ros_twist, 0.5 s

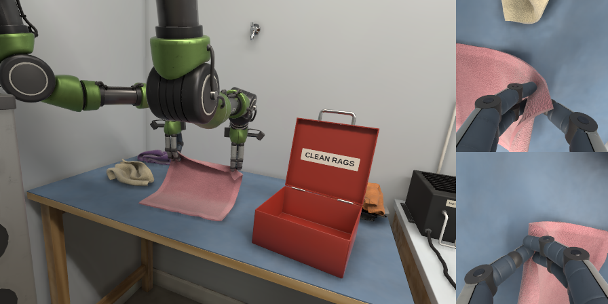R 576 -162 116, 4 0 -100, -92 -38 -4, 0, tips 0 -6 144, 12 -2 143, -12 7 147. L 547 60 117, 8 -5 -100, 98 16 7, 0, tips 0 6 146, 12 -3 147, -12 -4 147. Base. Camera -257 -481 397, 89 38 -25, 41 -91 7

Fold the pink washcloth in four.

right_twist: {linear: {x: 0.001, y: 0.000, z: -0.002}, angular: {x: 0.00, y: 0.00, z: 0.00}}
right_gripper: {position: 0.000}
right_thumb: {thumb_x: 0.000, thumb_y: 0.000, thumb_z: 0.000}
right_index: {index_x: 0.000, index_y: 0.000, index_z: 0.000}
right_middle: {middle_x: 0.000, middle_y: 0.000, middle_z: 0.000}
left_twist: {linear: {x: 0.000, y: -0.001, z: -0.001}, angular: {x: 0.00, y: 0.00, z: 0.00}}
left_gripper: {position: 0.000}
left_thumb: {thumb_x: 0.000, thumb_y: 0.000, thumb_z: 0.000}
left_index: {index_x: 0.000, index_y: 0.000, index_z: 0.000}
left_middle: {middle_x: 0.000, middle_y: 0.000, middle_z: 0.000}
cmd_vel: {linear: {x: 0.000, y: 0.000}, angular: {z: 0.000}}
